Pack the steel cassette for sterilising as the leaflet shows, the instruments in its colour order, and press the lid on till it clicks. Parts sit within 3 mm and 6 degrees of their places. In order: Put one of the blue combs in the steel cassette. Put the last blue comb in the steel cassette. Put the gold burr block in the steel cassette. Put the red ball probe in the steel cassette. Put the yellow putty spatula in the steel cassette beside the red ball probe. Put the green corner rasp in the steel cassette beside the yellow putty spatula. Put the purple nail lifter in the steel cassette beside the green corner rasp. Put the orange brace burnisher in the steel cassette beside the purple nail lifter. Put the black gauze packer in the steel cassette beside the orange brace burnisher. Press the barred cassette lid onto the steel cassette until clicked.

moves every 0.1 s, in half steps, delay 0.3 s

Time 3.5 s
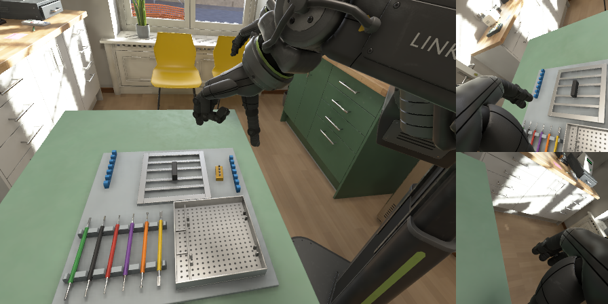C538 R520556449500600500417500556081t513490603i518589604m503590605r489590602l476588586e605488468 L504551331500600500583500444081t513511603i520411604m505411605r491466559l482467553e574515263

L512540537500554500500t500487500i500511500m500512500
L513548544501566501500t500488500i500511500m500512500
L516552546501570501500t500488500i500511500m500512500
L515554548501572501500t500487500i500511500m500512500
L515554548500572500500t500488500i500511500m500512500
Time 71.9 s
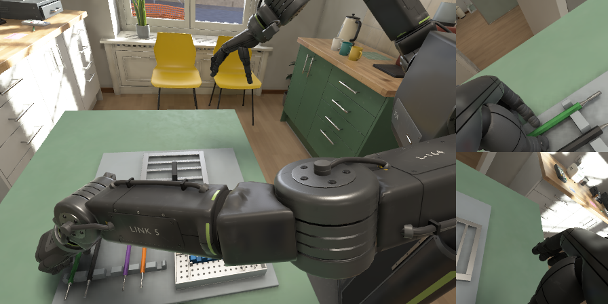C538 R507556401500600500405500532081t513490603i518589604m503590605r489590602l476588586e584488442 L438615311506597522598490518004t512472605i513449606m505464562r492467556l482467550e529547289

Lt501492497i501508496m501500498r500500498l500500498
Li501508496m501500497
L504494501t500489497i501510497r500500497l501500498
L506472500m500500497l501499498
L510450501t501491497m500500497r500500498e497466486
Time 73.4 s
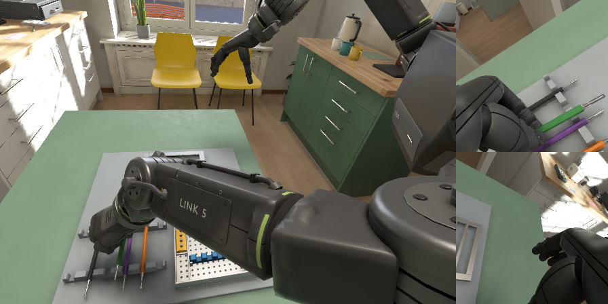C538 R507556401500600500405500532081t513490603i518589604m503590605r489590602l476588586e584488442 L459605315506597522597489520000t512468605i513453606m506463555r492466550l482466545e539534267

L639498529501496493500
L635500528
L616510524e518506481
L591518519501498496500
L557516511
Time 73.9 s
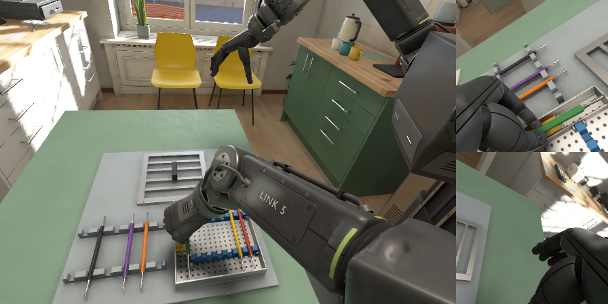C538 R507556401500600500405500532081t513490603i518589604m503590605r489590602l476588586e584488442 L491605322508597523596486523000t512468605i513453606m506462554r491465549l482465544e548534256

L530510507500500497500
hold
hold
hold
hold
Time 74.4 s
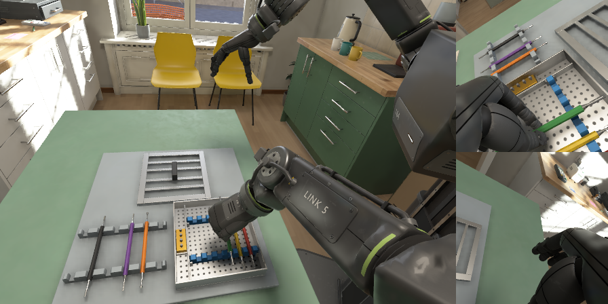C538 R507556401500600500405500532081t513490603i518589604m503590605r489590602l476588586e584488442 L508607325510597524596485524000t512468605i513453606m506462554r491465549l482465544e551535253

hold
L501498501
L499498501
hold
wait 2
Lt503491497
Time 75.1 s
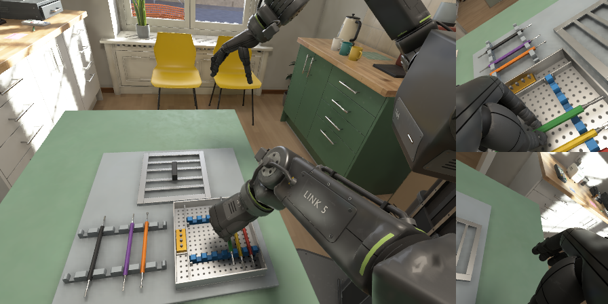C538 R507556401500600500405500532081t513490603i518589604m503590605r489590602l476588586e584488442 L508607325510597524596484524000t512468605i513453606m506462554r491465549l482465544e550535253

hold
L504500501
L504510501500498500500
L506520500500496500500
L503526500
L503524500t500491497
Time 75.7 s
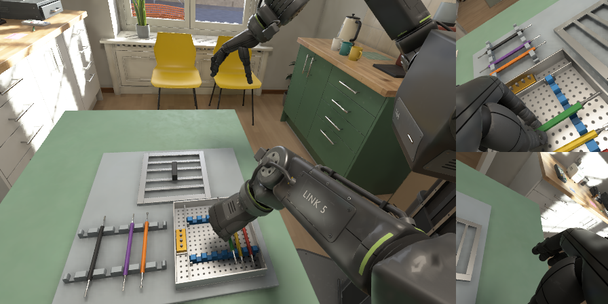C538 R507556401500600500405500532081t513490603i518589604m503590605r489590602l476588586e584488442 L508607325510597524596484524000t513468605i513453606m506462554r491465549l482465544e550535253

L503520500
L504516501
hold
hold
L501500501
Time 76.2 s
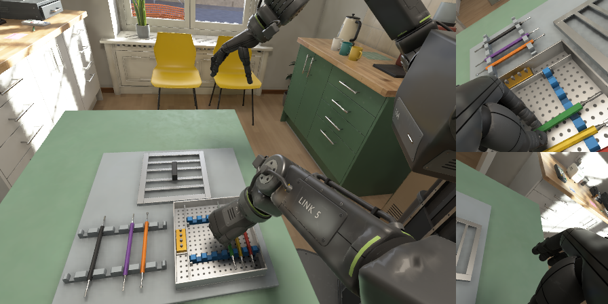C538 R507556401500600500405500532081t513490603i518589604m503590605r489590602l476588586e584488442 L508612325510597524595484526000t513468605i513453606m506462554r491465549l482465544e549537254

hold
hold
hold
hold
hold
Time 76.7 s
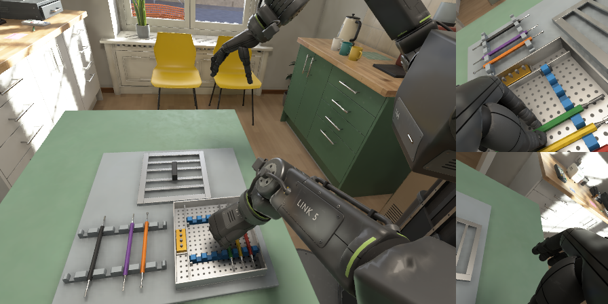C538 R507556401500600500405500532081t513490603i518589604m503590605r489590602l476588586e584488442 L508614325510597524595484526000t512468605i513453606m506462554r491465549l482465544e549537255

hold
hold
hold
hold
hold
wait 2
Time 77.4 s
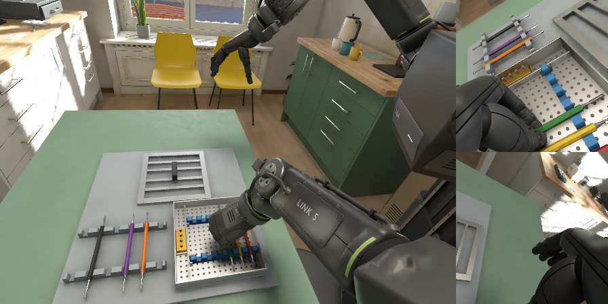C538 R507556401500600500405500532081t513490603i518589604m503590605r489590602l476588586e584488442 L508614325510597524595484526000t512468605i513453606m506462554r491465549l482465544e549537255

hold
hold
hold
hold
Lt502492498i502511496
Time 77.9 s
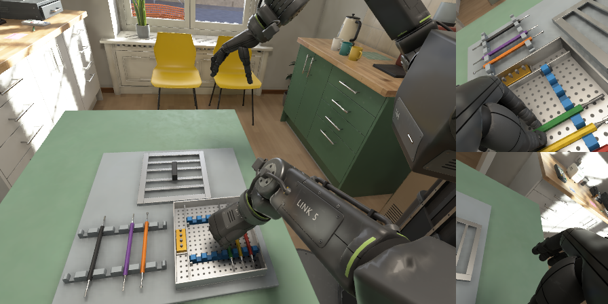C538 R507556401500600500405500532081t513490603i518589604m503590605r489590602l476588586e584488442 L508614325510597524595484526000t512468605i513453606m506462554r491465549l482465544e549537255

hold
hold
hold
hold
hold
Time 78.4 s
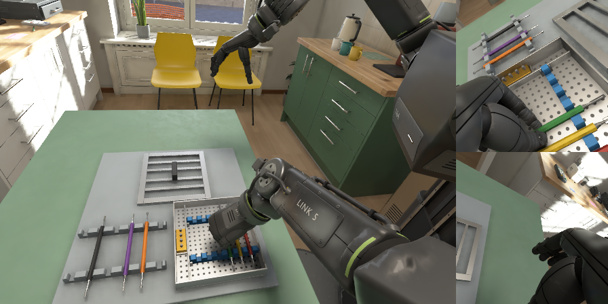C538 R507556401500600500405500532081t513490603i518589604m503590605r489590602l476588586e584488442 L508614325510597524595484526000t513469605i514454606m506462554r491465549l482465544e549537255

Lt501494498i501506498
Lt500499500i500501500
Lt500501500i500499500
Lt500502500i500499500
Lt500502500i500498500
Lt500503500
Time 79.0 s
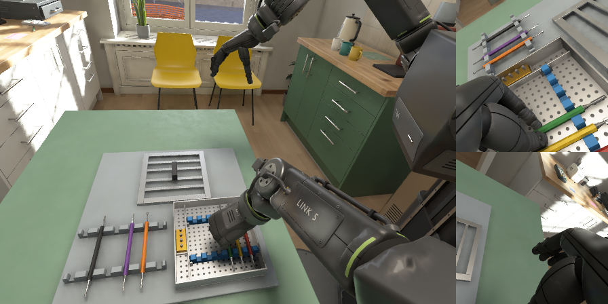C538 R507556401500600500405500532081t513490603i518589604m503590605r489590602l476588586e584488442 L508614325510597524595484526000t513470605i514453606m506462554r491465549l482465544e549537255

Lt500505499i499494499m500500502r500500502l500500501
Lt500503499m500501504r500501504l500500502
Li499496499m500500504r500500503l500502504
Lt500503500m500501505r500500503
L504490501m500500504r500500502l500500502
L503470500m500501503l500500501
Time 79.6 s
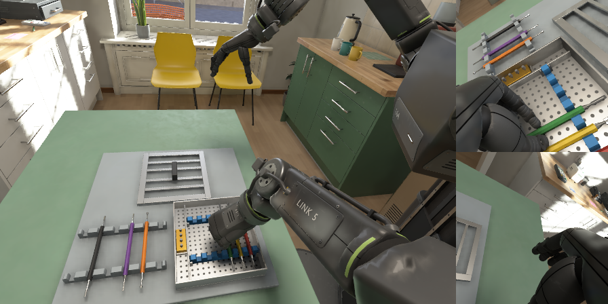C538 R507556401500600500405500532081t513490603i518589604m503590605r489590602l476588586e584488442 L508614325510597524595484526005t513473605i513450606m506462555r491465549l482465544e549537255

L493454499t500503501m499500502r500500502l500500501
L462452493496502501500t500501500l501501502
L429462487490504502500t500499500e485478516
L398476482487506502500m500500501r500501501e468478533
L381488479484508502500e461482540
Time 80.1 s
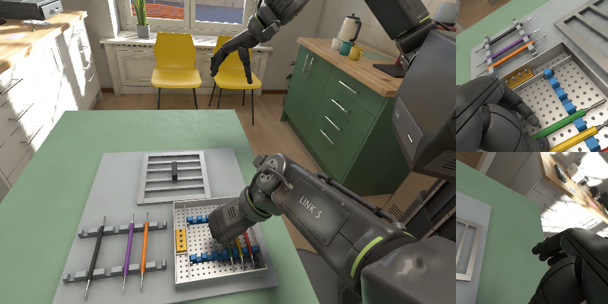C538 R507556401500600500405500532081t513490603i518589604m503590605r489590602l476588586e584488442 L508611325510597524595484526008t513475604i513447605m506464561r491466554l482466548e550536254

L374494478483508503500e455488549
L372496476483508503500e451488559
L372496476483508503500
L377500478483508503500
L395514482485508504500
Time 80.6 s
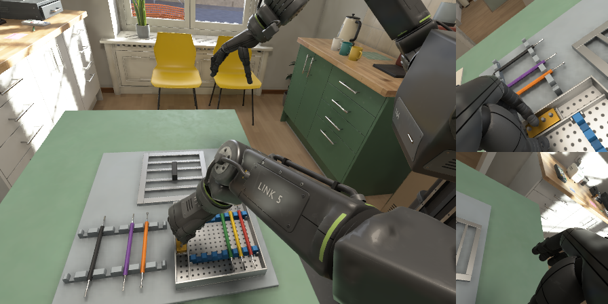C538 R507556402500600500405500532081t513490603i518589604m503590605r489590602l476588586e584487442 L487605321510598515596486523007t513475604i513447605m505464562r492466555l482467550e544532260

L419530486487506504500
L453546491
L482550496
L497536500
hold
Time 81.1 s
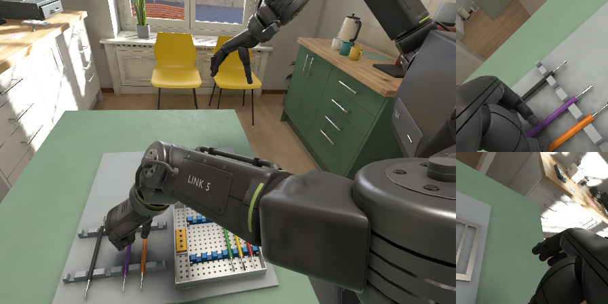C538 R507556402500600500405500532081t513490603i518589604m503590605r489590602l476588586e584488442 L463608316510599503598489518007t513475604i513447605m505464562r492466555l482467550e535533272

hold
hold
hold
Lt500497500i500503500
Lt500496500i500504500
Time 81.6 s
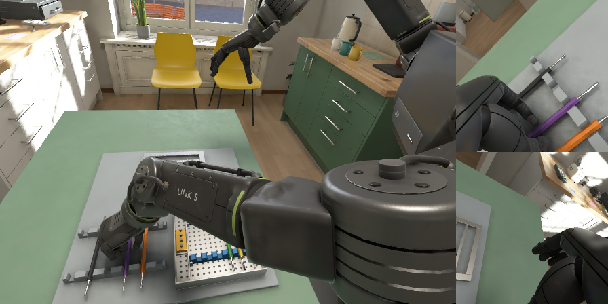C538 R507556401500600500405500532081t513490603i518589604m503590605r489590602l476588586e584488442 L460614316509600502598491518007t513475604i513447605m505464562r492467555l482467550e533536276

Li501504500
Lt500496500i501505500
Lt500496500i501504500
Li500505500
Lt500499499i500502499
Lt501495498i501506497m500500498r500500499l500500499
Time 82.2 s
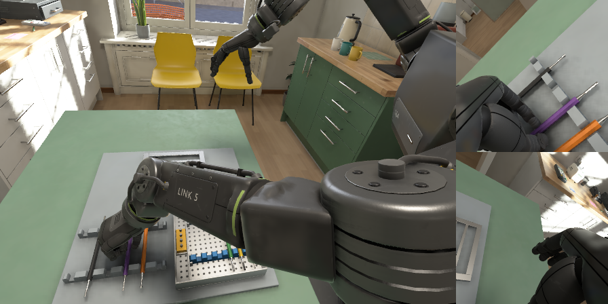C538 R507556401500600500405500532081t513490603i518589604m503590605r489590602l476588586e584488442 L460615316509600502598491518001t513471604i514451605m505464563r492467555l482467550e533536276

L503492500t501493498i502507497m500500497r500500497l500500498
L503472500i501507498
L510452501t500493498m500500497l501500498e506474491
L530444507m500500497r500500498l501500498
L557450513500498497500r500500498
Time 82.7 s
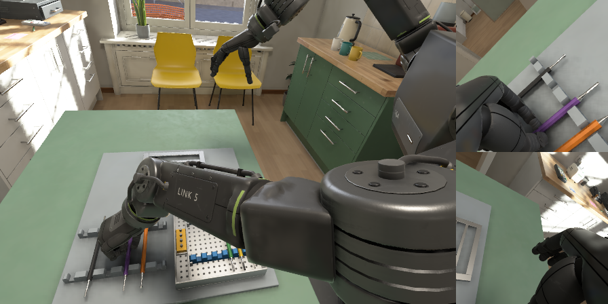C538 R507556401500600500405500532081t513490603i518589604m503590605r489590602l476588586e584488442 L460614316509600502598491518000t513469604i514453605m505463561r492466554l482467549e533536276

L588468519500496494500t501494498m500500497r500500498l500500498
L612484522500494494500
L623494525500494494500m500500498r500499498l500499498
L628496526501494493500e525494466
L630498526501496493500e522496471
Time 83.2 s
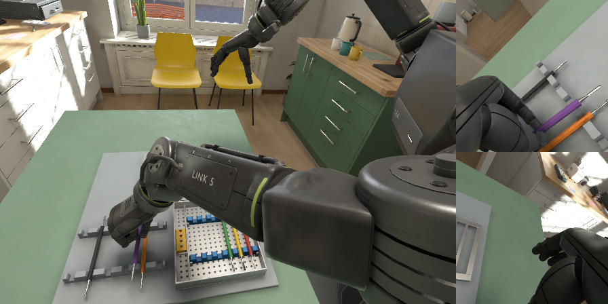C538 R507556401500600500405500532081t513490603i518589604m503590605r489590602l476588586e584488442 L468605317510600502598490519000t512469604i513453605m505463557r492467551l483467546e536531270

L623502525501496493500e517496480
L605512521500496494500e508502489
L577518516500496494500m500499499r500499499l500499499e503508494
L547514509
L523508505
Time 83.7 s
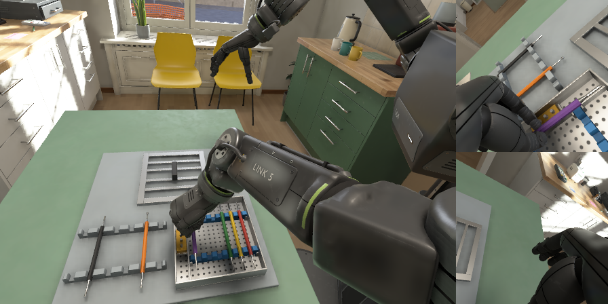C538 R507556401500600500405500532081t513490603i518589604m503590605r489590602l476588586e584488442 L493605322513599503596487523000t513469604i514453605m505463555r492466549l482466544e542530262

hold
hold
hold
L501510501500502500500
L500522503500504500500
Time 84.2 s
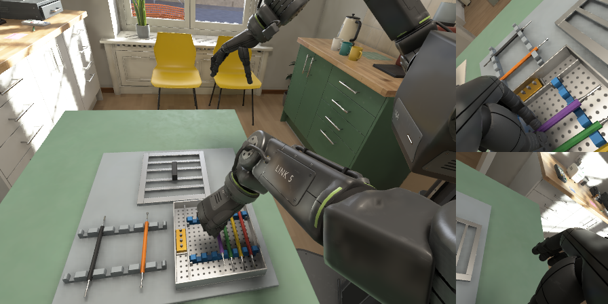C538 R507556401500600500405500532081t513490603i518589604m503590605r489590602l476588586e584488442 L503607324515599503596485524000t513469604i514453605m505462554r492465548l482465544e543531262

L500528503
L501526501
L501520501
L503514500
L503508500
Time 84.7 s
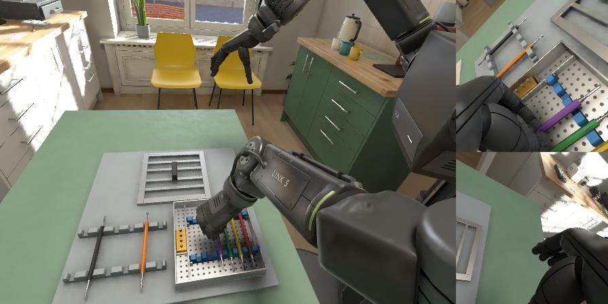C538 R507556401500600500405500532081t513490603i518589604m503590605r489590602l476588586e584488442 L503611324516599503596484523000t513469604i514453605m505462554r492465548l482465544e542532262

hold
hold
hold
hold
Lt501497499i501503499
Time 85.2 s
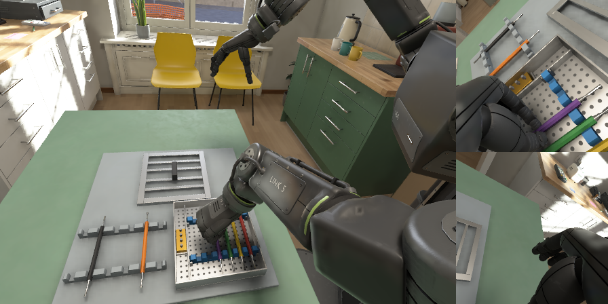C538 R507556401500600500405500532081t513490603i518589604m503590605r489590602l476588586e584488442 L503614324516599503596484523000t513469604i514453605m505462554r492465548l482465544e541534263

Lt500499500i500501500
Lt500501500i500499500
Lt500502500i500498500
Lt500502500i500498500
Lt500503500i499497500
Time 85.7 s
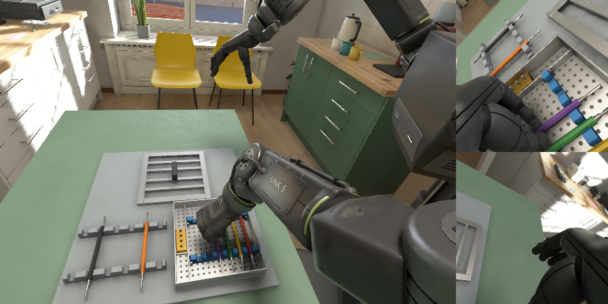C538 R507556401500600500405500532081t513490603i518589604m503590605r489590602l476588586e584488442 L503614324515599503596484523000t512470604i514452606m505462554r492465548l482465544e541534263

Lt500503500i499497500
Lt500502500i499496500m500501503r500501502l500500501
Lr500502503
Lm500501503
L501486501t500501500m500500502r500500502l500500501
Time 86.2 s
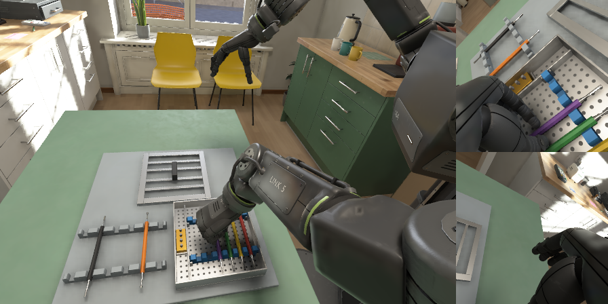C538 R507556401500600500405500532081t513490603i518589604m503590605r489590602l476588586e584488442 L503614324515599503596484523005t512473604i513449606m505462554r492465548l482465544e541534263

L501466501t500502500m500500502
L484452496t500501500m500500502r500499502l500500502
L456454491500502503500m500500502r500500503l501502504e503476497
L422466486499504504500m500500502r500500502
L396482480500504506500m500500502r500500502
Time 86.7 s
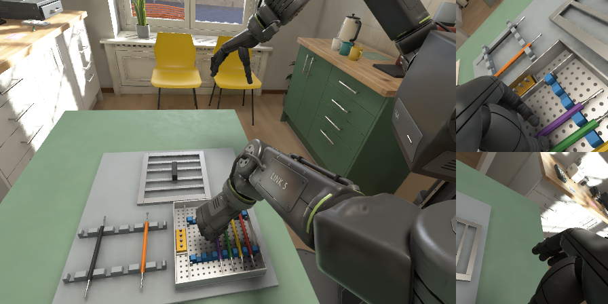C538 R507556401500600500405500532081t513490603i518589604m503590605r489590602l476588586e584488442 L503612324515599503596484523007t512474604i513447606m505463558r492466552l482465545e542533263

L382492478499504507500m500500502l500500502
L377496475499506507500
L387504476499506507500
L406520479499504507500
L436536485e478518534
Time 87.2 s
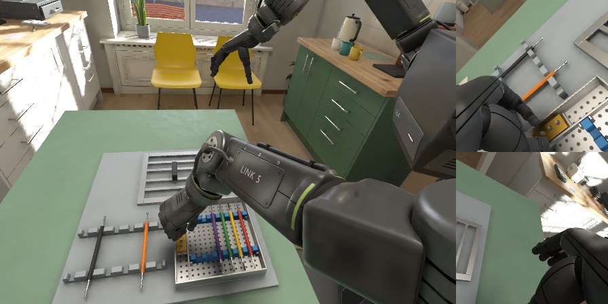C538 R507556401500600500405500532081t513490603i518589604m503590605r489590602l476588586e584487442 L484606321513599502597487520007t512475604i513446606m505464562r492466555l482467549e541530264

L466550492500502506500e481522529
L487546499e488520521
Le492510514
L503512500
hold
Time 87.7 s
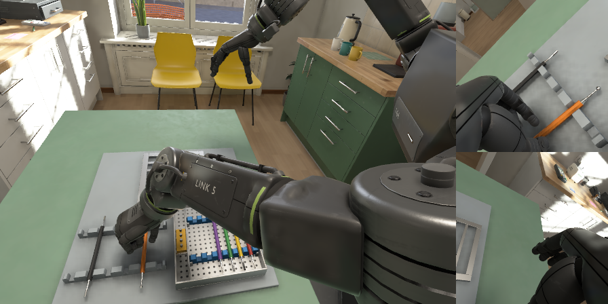C538 R507556401500600500405500532081t513490603i518589604m503590605r489590602l476588586e584487442 L468611317511599502598489518007t512474604i513446606m505463562r492466555l482467550e536533271

hold
hold
Lt501496500i501506500
hold
Lt500496500i501507500
Lt500496500i501507499
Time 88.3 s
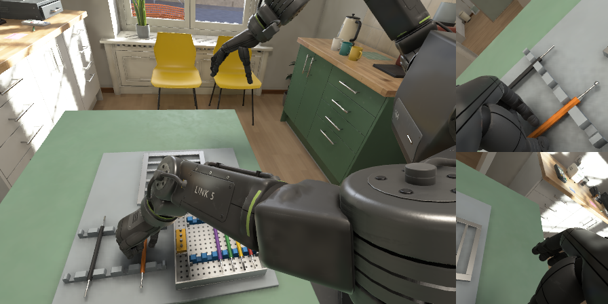C538 R507556401500600500405500532081t513490603i518589604m503590605r489590602l476588586e584488442 L467615317509600502598490517007t512474604i513447606m505463562r492466555l482467550e535534272

Lt500496500i501506499
Lt500499500i500504499
Lt501494498i501507497m500500499r500500499l500500499
Lt501493497i501508497m500500497r500500497l500500498
L503486503t501491497i502509497
L503466503m500500497l501500498
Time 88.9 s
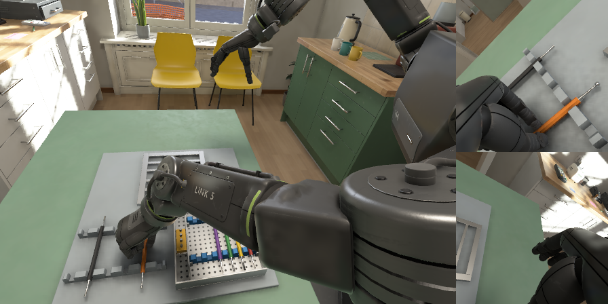C538 R507556401500600500405500532081t513490603i518589604m503590605r489590602l476588586e584488442 L467615317509600502598490518000t513471605i514453606m505463562r492466555l482467550e535534272

L513450504t500492498m500500497r500500498l501500498
L533444507500498497500i501509497r500500498
L562454513500496497500
L591472519500494494500m500500497r500500498l500500498
L611488524501494493500
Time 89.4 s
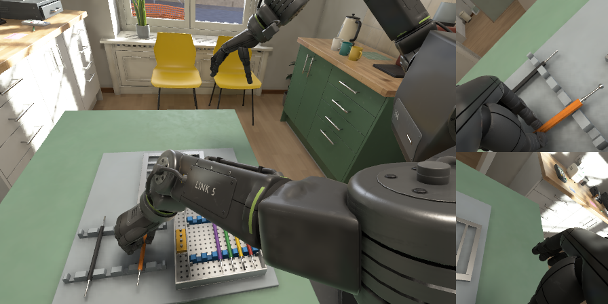C538 R507556401500600500405500532081t513490603i518589604m503590605r489590602l476588586e584488442 L467612317509600502598491518000t513470604i514454606m505463559r492466552l482467548e536533271

L621496525501494493500e521494473
L612502525501494493500
L592512520500494494500t502492498m500499500r499499499l500499499
L565518513500496494500
L535514507
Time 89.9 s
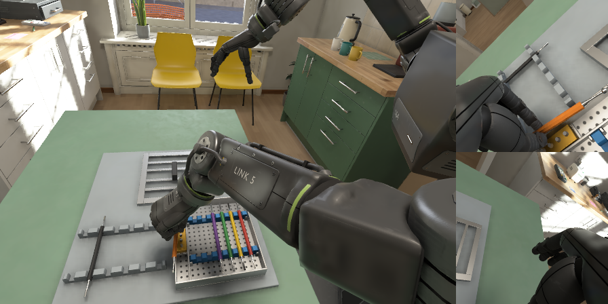C538 R507556401500600500405500532081t513490603i518589604m503590605r489590602l476588586e584488442 L485605321512599503597488521000t512470604i514454606m505463554r492466549l482467545e541530264

hold
hold
hold
hold
L504510501499496499500
